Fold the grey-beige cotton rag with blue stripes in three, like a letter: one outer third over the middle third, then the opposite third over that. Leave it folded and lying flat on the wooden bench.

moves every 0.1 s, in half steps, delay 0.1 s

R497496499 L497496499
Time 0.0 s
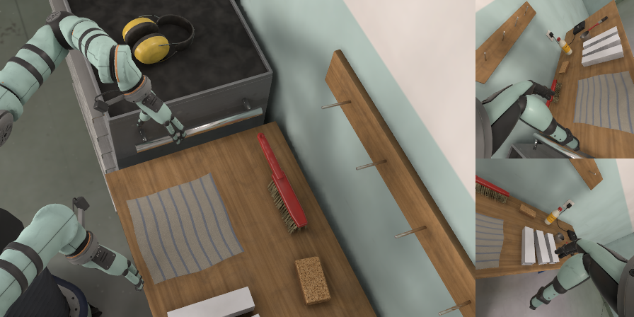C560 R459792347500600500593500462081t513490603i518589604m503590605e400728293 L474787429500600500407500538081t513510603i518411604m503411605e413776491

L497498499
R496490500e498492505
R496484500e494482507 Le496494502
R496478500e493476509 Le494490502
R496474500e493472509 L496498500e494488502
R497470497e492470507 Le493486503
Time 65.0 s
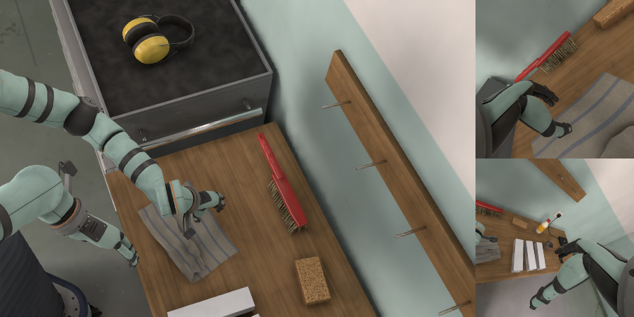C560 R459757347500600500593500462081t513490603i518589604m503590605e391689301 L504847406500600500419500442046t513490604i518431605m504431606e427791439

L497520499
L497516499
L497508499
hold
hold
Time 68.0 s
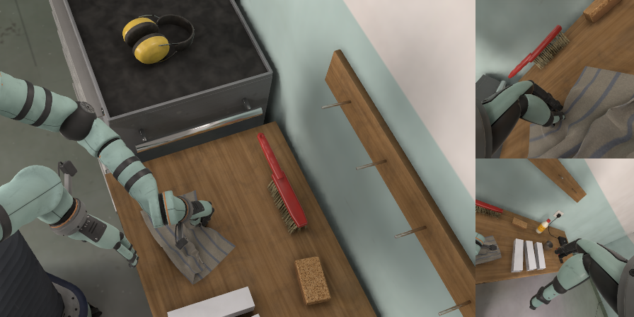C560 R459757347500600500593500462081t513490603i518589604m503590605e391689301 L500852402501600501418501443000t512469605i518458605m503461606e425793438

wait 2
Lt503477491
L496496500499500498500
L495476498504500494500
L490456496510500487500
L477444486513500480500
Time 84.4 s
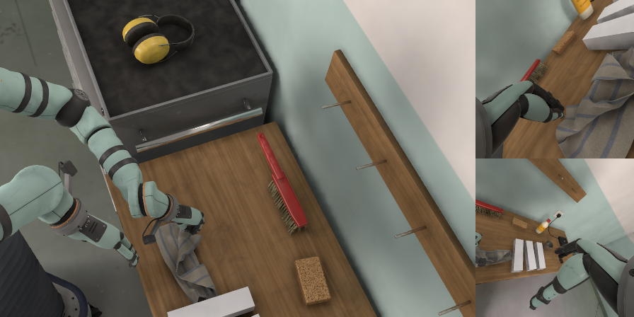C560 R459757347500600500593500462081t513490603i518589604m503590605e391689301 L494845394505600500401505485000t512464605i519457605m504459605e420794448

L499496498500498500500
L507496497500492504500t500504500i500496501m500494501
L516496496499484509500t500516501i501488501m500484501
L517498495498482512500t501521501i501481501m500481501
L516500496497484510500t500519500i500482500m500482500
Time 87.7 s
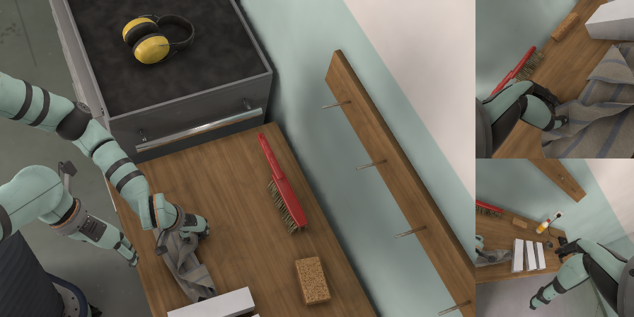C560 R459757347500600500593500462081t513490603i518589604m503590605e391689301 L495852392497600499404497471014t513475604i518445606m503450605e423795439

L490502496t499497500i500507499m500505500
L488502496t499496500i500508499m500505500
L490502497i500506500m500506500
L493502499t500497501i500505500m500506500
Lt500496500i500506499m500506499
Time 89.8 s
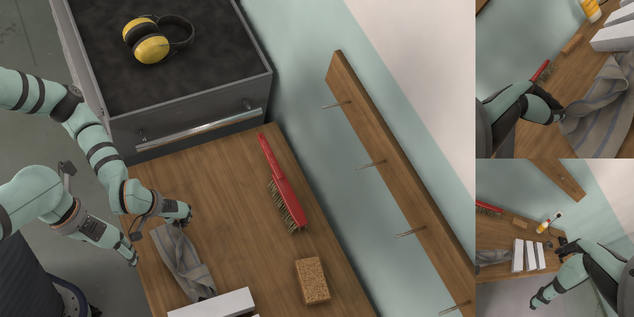C560 R459757347500600500593500462081t513490603i518589604m503590605e391689301 L486839396515599502403515481000t514468605i517456606m504460607e415796453

L447522496505514474500e462510528
L457534496503512480500e470510516
L471534497501508487500e480508508
L481528497501506491500
L490516497
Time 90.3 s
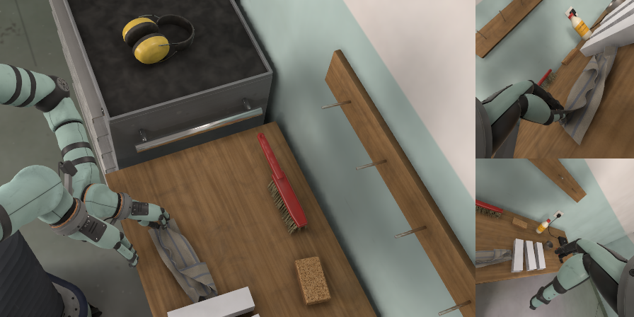C560 R459757347500600500593500462081t513490603i518589604m503590605e391689301 L475845396535594503407535493000t515467605i517456606m504461606e405799460

hold
hold
L496496502
L493498509499494503500
L489498522500490504500
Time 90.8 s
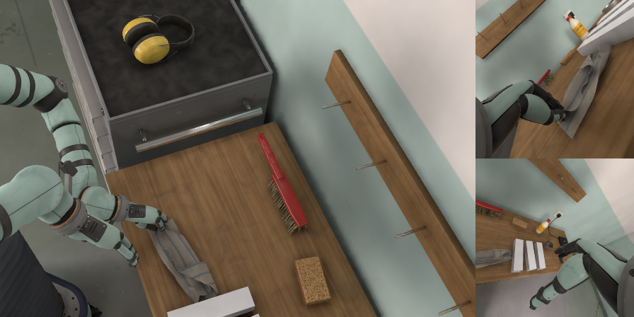C560 R459757347500600500593500462081t513490603i518589604m503590605e391689301 L474848396537593502407537495000t515467605i517456606m504461606e404799460

L485498528500490504500
L484500530500488504500
L483500528500486504500
L485498528500488504500
L486498525500490506500
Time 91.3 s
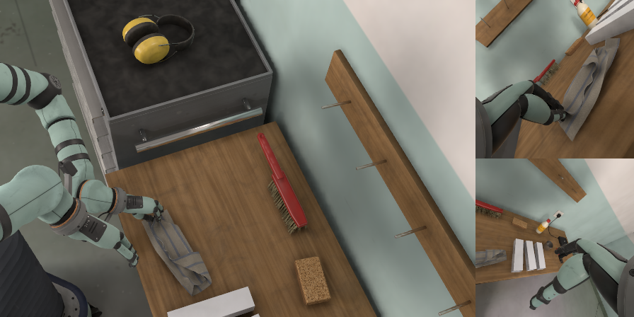C560 R459757347500600500593500462081t513490603i518589604m503590605e391689301 L471848404532595505407533484000t515467605i518456606m504461606e400800462

L487498522500490504500e492496507
L492500512
L497498503
hold
hold
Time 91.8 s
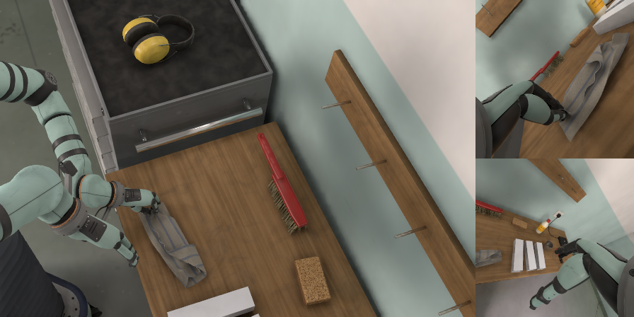C560 R459757347500600500593500462081t513490603i518589604m503590605e391689301 L469849408529596506407530478000t515467605i518456606m504461606e397799464

L493496499499500507500t501474488m500509494
L490496496497500514500t500483493i499510496m500502497
L492496497496500521500t499501498i500495499m499489501
L493494499494500528500t498513500i500485500m499483500
L491494499493500531500t498516500i500484500m499479501
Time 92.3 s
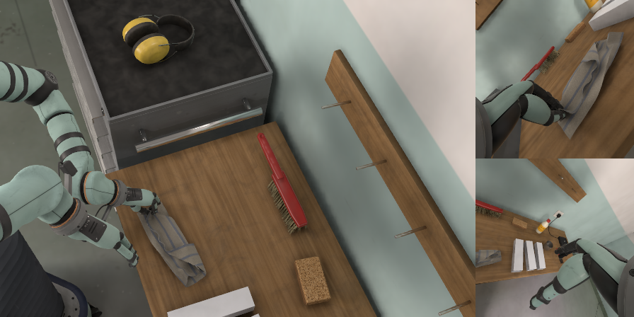C560 R459757347500600500593500462081t513490603i518589604m503590605e391689301 L467849408516599504404517478000t514467604i517454605m504455606e398799464

L486496497492500529500i500486500m500488499
L479496496494500528500t500506500i500495500m500494499
L474494495495500526500
L471494497495500519500
L469496498497500514500e496498506
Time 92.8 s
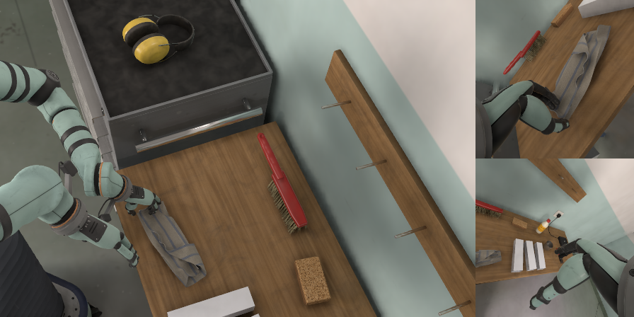C560 R459757347500600500593500462081t513490603i518589604m503590605e391689301 L461848407491600498403490477031t513482605i517439606m503439605e400799464

L469496498e494500507
L473494498499500503500
L482484499
L490472497
L504460498
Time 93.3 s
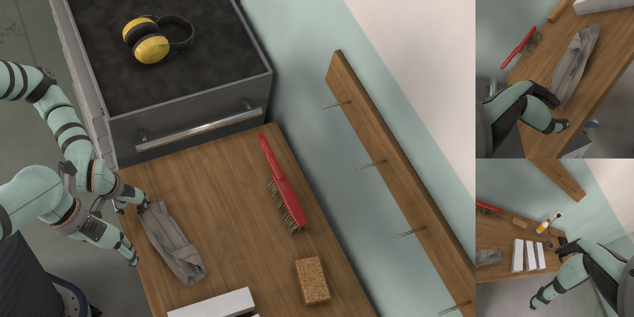C560 R459757347500600500593500462081t513490603i518589604m503590605e391689301 L455846407486599496404485478031t513482605i517439606m503439605e397799466

L522452495501496502500
L554460485499488507500
L581474476496480510500
L593484469496476510500e575494431
L596490465496474512500
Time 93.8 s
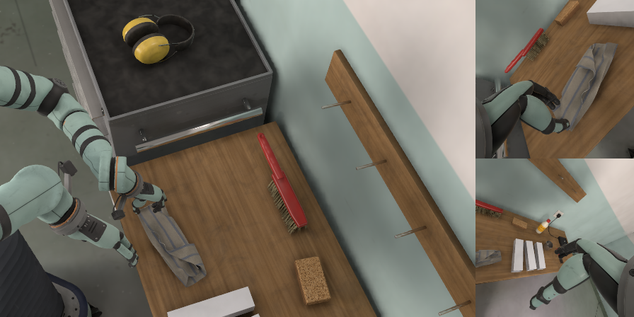C560 R459757347500600500593500462081t513490603i518589604m503590605e391689301 L469838403480598492408479468031t513482605i517439606m503439605e406799458

L592494465494472513500
L583498464494470511500
L570502465493470509500
L557506464492468507500
L546510469493470505500
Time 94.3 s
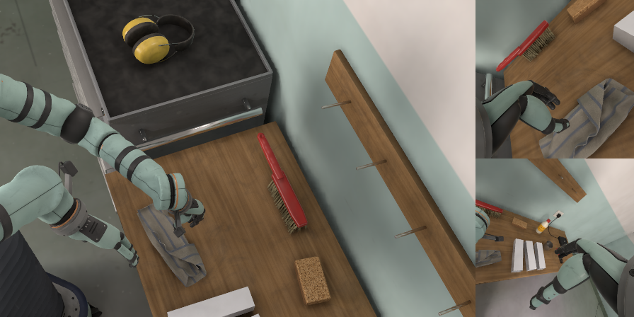C560 R459757347500600500593500462081t513490603i518589604m503590605e391689301 L490838394472594482421466448031t513482605i517439606m503439605e425794436

L535508475495476504500
L518502486498486501500
L504500494
hold
L496496502500500500500
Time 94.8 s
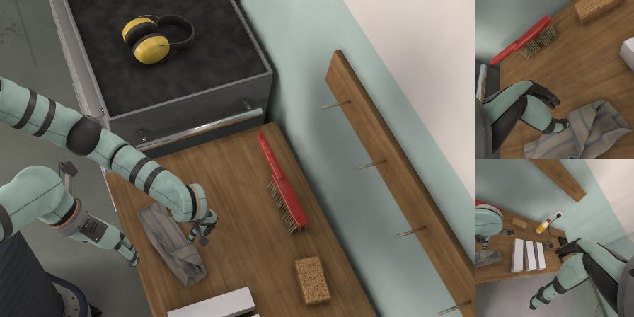C560 R459757347500600500593500462081t513490603i518589604m503590605e391689301 L498840388472592473433461437031t513482605i517439606m503439605e431789426

hold
L497496499
hold
hold
L493494499501512493500
L488492498505526485500
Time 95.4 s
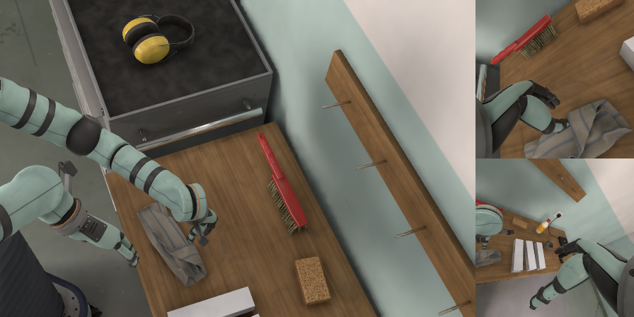C560 R459757347500600500593500462081t513490603i518589604m503590605e391689301 L498840388471592473433461437031t513482605i517439606m503439605e431789426

L487490499506530483500
L486492497504532483500
L486492497504532483500
L488492496504530483500
L488492498505530485500e493500535
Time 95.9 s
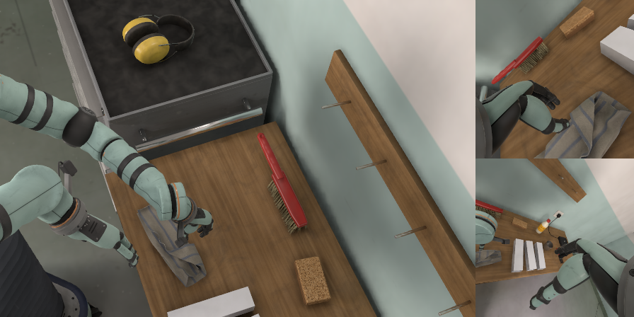C560 R459757347500600500593500462081t513490603i518589604m503590605e391689301 L496839388480597484413475457031t513482605i517439606m503439605e427792434

L486494497505530485500e493498535
L486494497504530483500
L487492499504530483500
L487492499502532484500
L488494496500532485500
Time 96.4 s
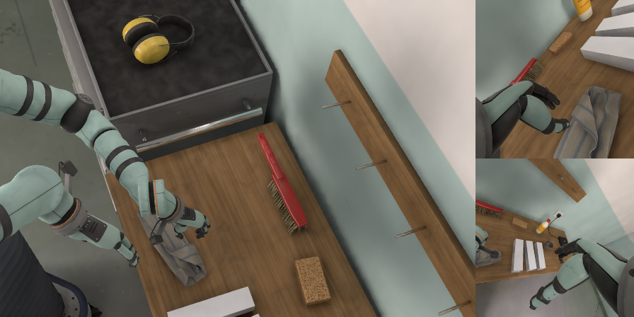C560 R459757347500600500593500462081t513490603i518589604m503590605e391689301 L493838388491599492403490480031t513482605i517439606m503439605e424793444

L488496496500530485500
L488496498500530485500
L488496498500530483500
L488498496498530484500
L488498498496532484500
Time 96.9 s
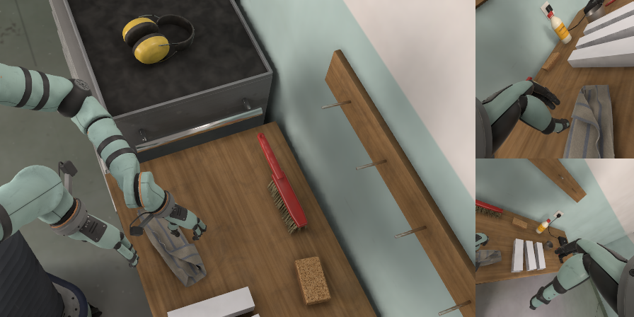C560 R459757347500600500593500462081t513490603i518589604m503590605e391689301 L491838388506600494401507512031t513482605i517439606m503439605e421791453

L488498498496532484500
L488498498494530485500
L488500498493530483500
L490500497491530484500
L490500497492532486500
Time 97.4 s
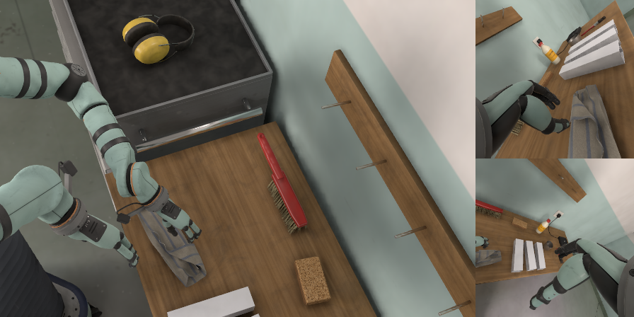C560 R459757347500600500593500462081t513490603i518589604m503590605e391689301 L489838387517598487410520537031t513482605i517439606m503439605e418788462

L490502497492532486500
L492502497490530487500
L492502497488530487500
L492502497488532487500
L492504497490532487500
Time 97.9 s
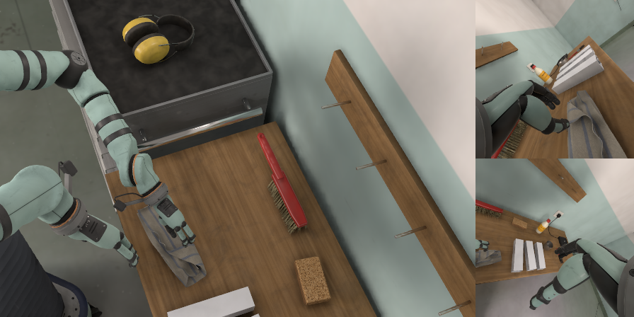C560 R459757347500600500593500462081t513490603i518589604m503590605e391689301 L487839386525593472430537561031t513482605i517439606m503439605e418783468

L492502497490530487500
L492502497488530487500
L492502497490530487500
L493500499494518491500
hold
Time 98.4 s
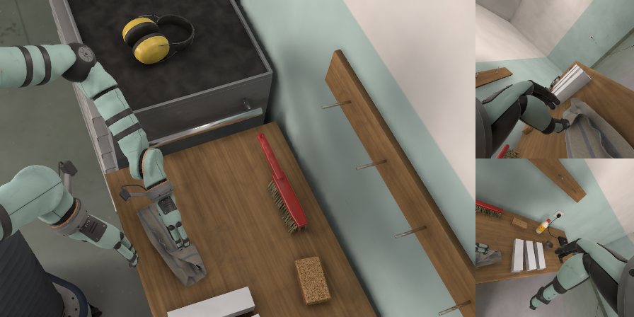C560 R459757347500600500593500462081t513490603i518589604m503590605e391689301 L486840385526587457453550573031t513482605i517439606m503439605e424777467

hold
hold
hold
L498512494
L499526492
L501528487500502500500
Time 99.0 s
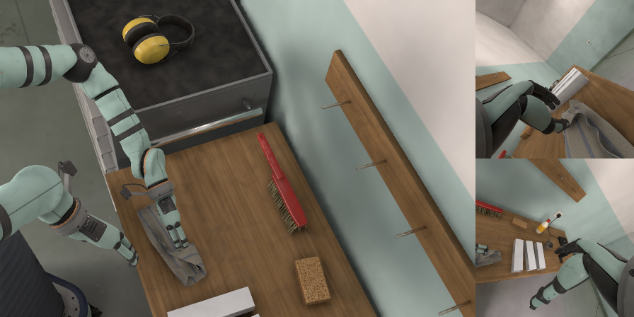C560 R459757347500600500593500462081t513490603i518589604m503590605e391689301 L485841385526585455458552574031t513482605i517439606m503439605e424777467

L505522485
L508510482500504500500
L511498478500506500500
L514492481500510500500
L516492485500516500500
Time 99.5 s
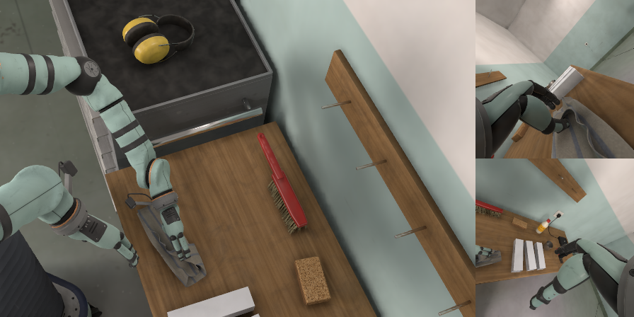C560 R459757347500600500593500462081t513490603i518589604m503590605e391689301 L488847380524585453460552575031t513482605i517439606m503439605e427780460

L516490491502522499500
L517486495504528500500
L516484498507530501500
L515484500508528503500
L509488501505518502500
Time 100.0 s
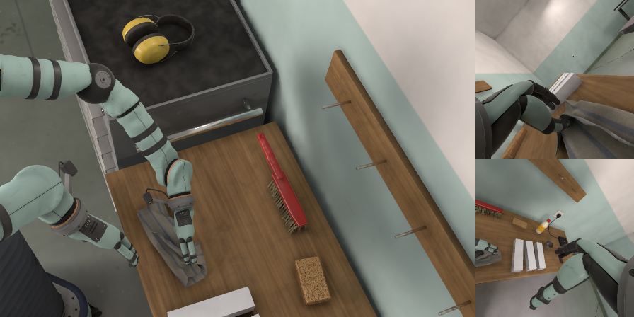C560 R459757347500600500593500462081t513490603i518589604m503590605e391689301 L493845378513586451478551583031t513482605i517439606m503439605e437773450

L502492499504506500500
hold
hold
hold
hold
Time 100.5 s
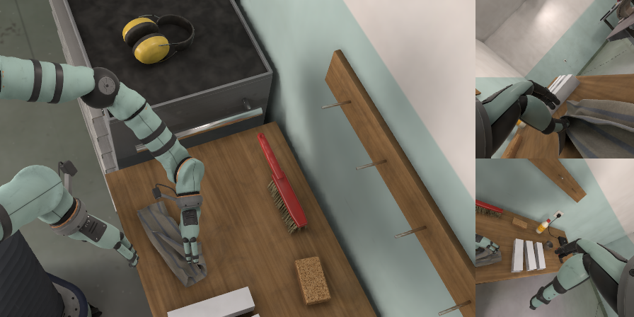C560 R459757347500600500593500462081t513490603i518589604m503590605e391689301 L494844378509588453484548586031t513482605i517439606m503439605e440771446

hold
L497496497
hold
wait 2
L496498502t500494500i500507500m500505500
L496500502
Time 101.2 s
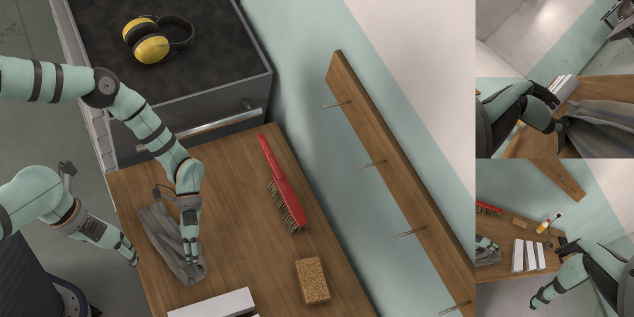C560 R459757347500600500593500462081t513490603i518589604m503590605e391689301 L494844378509588453484548586031t513482605i517439606m503439605e440771446

L496500502t500494500i500507500m500505500
L497500503t500495500i500507500m500505500
L497498503t500496500i500507500m500505500
L497498503t500495500i500507499m500505500
L497500503t500495500i500508499m500505500
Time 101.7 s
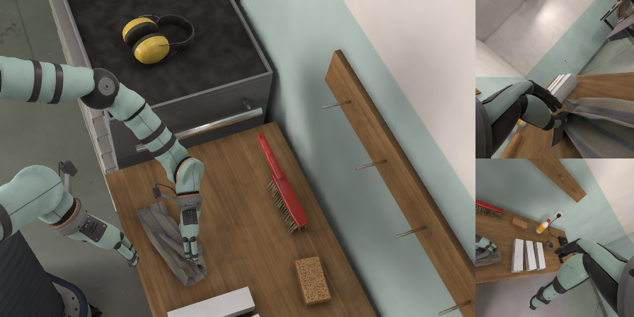C560 R459757347500600500593500462081t513490603i518589604m503590605e391689301 L494845379509588453484548586014t513474605i517450606m503447605e439771446

L495500504t500495500m500505500
L495500504t500495500i500505500m500505500
L497500503t500495500i500505499m500505500
Lt499494500m500505500
L496498502t499492500m500505500
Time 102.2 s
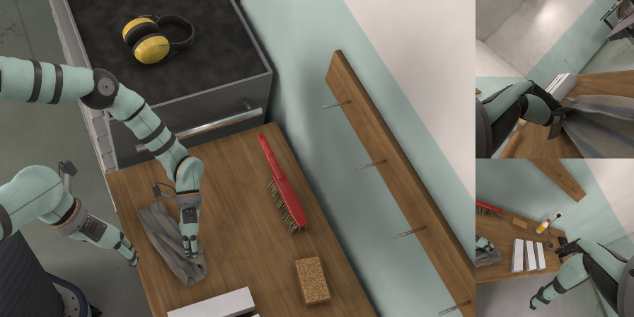C560 R459757347500600500593500462081t513490603i518589604m503590605e391689301 L494846380509588453484548586001t513469605i518457606m503454605e439772446

Lt500491499m500506500
Lt501493498m500501499
L497496499t502484495i499510496m500504498
Lt503476491i498515493m501507496
Lt503472489i497517492m501508496
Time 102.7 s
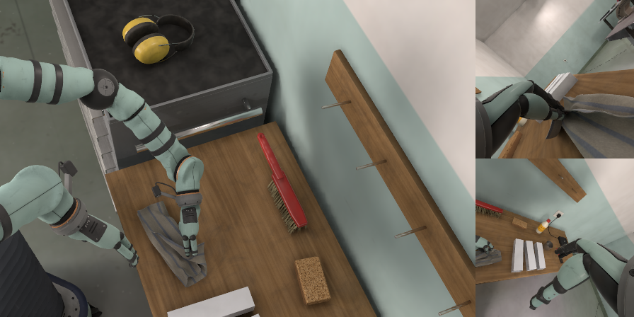C560 R459757347500600500593500462081t513490603i518589604m503590605e391689301 L494846380509588453484548586000t512466606i518458606m503458605e439772446

Lm501508496
hold
hold
hold
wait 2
L497480493509508501500
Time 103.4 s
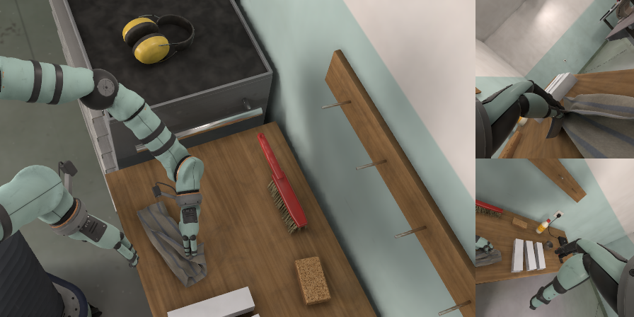C560 R459757347500600500593500462081t513490603i518589604m503590605e391689301 L494846380509588453484548586000t511464605i519459605m504458606e439772446

L498466484519518503500
L495464478525522503500
L492472480526522500500
L487480479526524500500
L487486479526524500500t503474489
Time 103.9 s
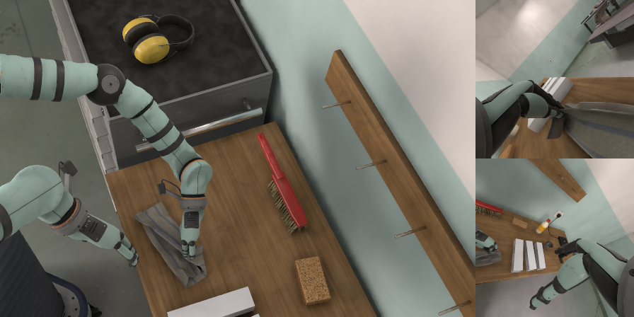C560 R459757347500600500593500462081t513490603i518589604m503590605e391689301 L493841377502595467497533594000t512465606i518459605m504459606e445762442

L487490479525524498500
L487496479526526496500
L485502478526526496500
L485508480524524495500
L486512482523526493500
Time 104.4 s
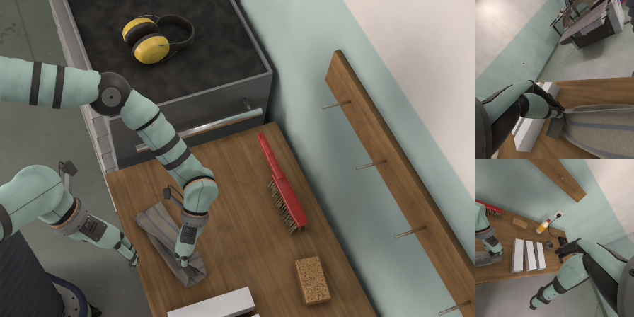C560 R459757347500600500593500462081t513490603i518589604m503590605e391689301 L490841372499600491521509597000t511464606i518460605m504459606e449754429

L486514482523526493500
L486516482523526493500
L487516484521524494500
L490508491514514497500
L494500496506504498500
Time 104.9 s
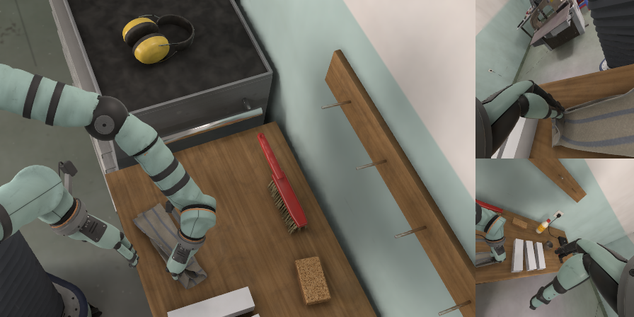C560 R459757347500600500593500462081t513490603i518589604m503590605e391689301 L487846369506599511543488589000t511464605i518460605m504459606e448756415

hold
hold
hold
hold
L496496500492498497500t504478491i497513494m500506496
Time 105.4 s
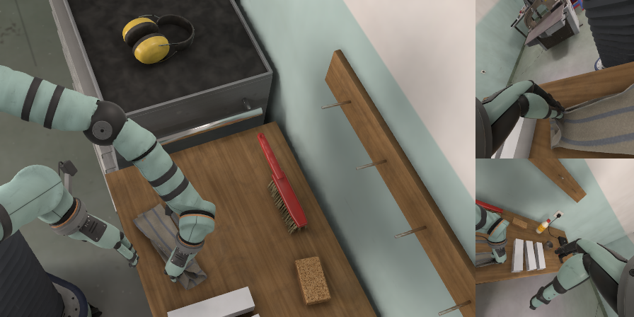C560 R459757347500600500593500462081t513490603i518589604m503590605e391689301 L487846368507599513545485588000t511464605i518460605m504459606e448756413

L496498500484498492500t503491496i499502498m499499498
L495500504478498489500t501509500i500490501m499489500
L497500510476496488500t501512499i499486500m500487500
L502498510473494487500t502513499i499486500m500489500
L507496506472494485500t501508499i499492500m500495500
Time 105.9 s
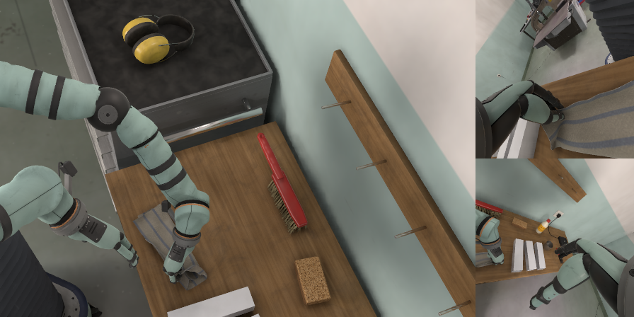C560 R459757347500600500593500462081t513490603i518589604m503590605e391689301 L487847368512599501542494590001t511467605i519455605m503452605e449755423

L511494495476496484500t500503500i499498500
L513494484481494484500
L514494475487494488500t500499500i500501500
L512494471490494491500
L510496470493494492500
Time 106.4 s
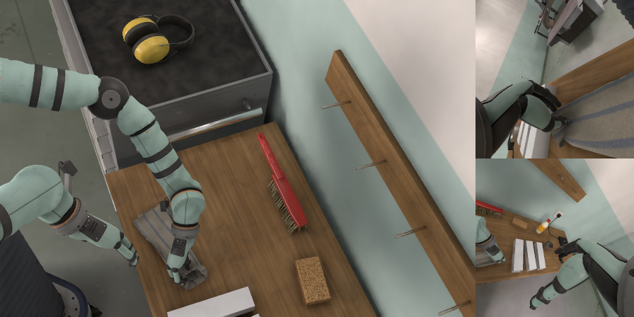C560 R459757347500600500593500462081t513490603i518589604m503590605e391689301 L491846366527594480537508592019t512477604i517445605m503445605e447760431

L508494471498494494500
L504482479499494498500
L503470490501492502500
L496462502505486507500
L492460507506476510500
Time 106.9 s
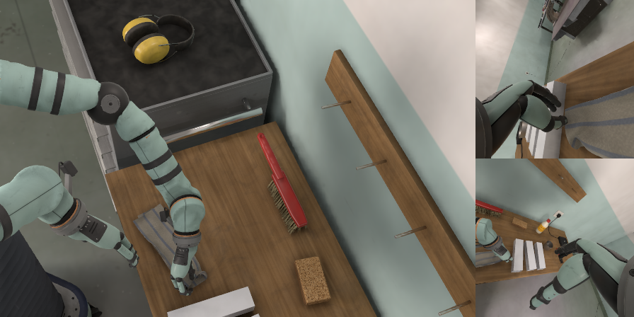C560 R459757347500600500593500462081t513490603i518589604m503590605e391689301 L494843360531593480532510594018t513476604i518445605m503445605e447760429

L492464512505472513500
L491470515505472513500
L490478517503470514500
L491484521503470514500
L490490523502470514500
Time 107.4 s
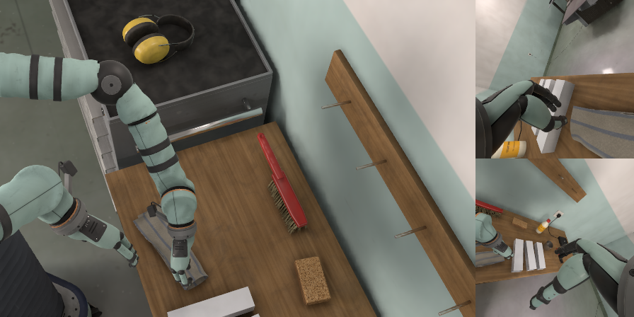C560 R459757347500600500593500462081t513490603i518589604m503590605e391689301 L492836363524596490509508599018t513476604i518445605m503445605e450747433

L490492523502472514500
L489494526502472514500
L489494526502470514500
L491494525502470514500
L491494525502472514500
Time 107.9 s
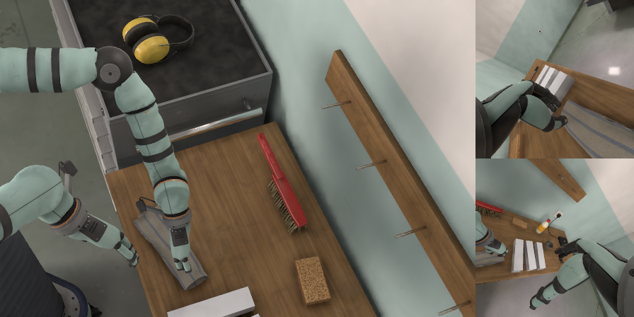C560 R459757347500600500593500462081t513490603i518589604m503590605e391689301 L490835371511599498476505597018t513476604i518445605m503445605e450739435

L491494525502472514500
L491496525501474513500
L493496516501484508500
hold
hold
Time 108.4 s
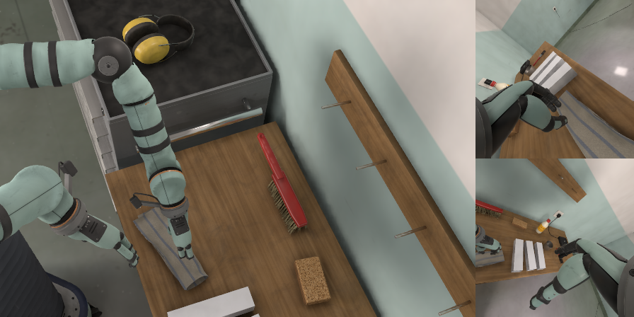C560 R459757347500600500593500462081t513490603i518589604m503590605e391689301 L488834378500600500454500589018t513476604i518445605m503445605e450734437

hold
L504512483502492499500t500506500i500494500m500494500
L509528468500484500500t500512500i500488500m500489500
L509538464499482498500m500490500
L509542468499484498500
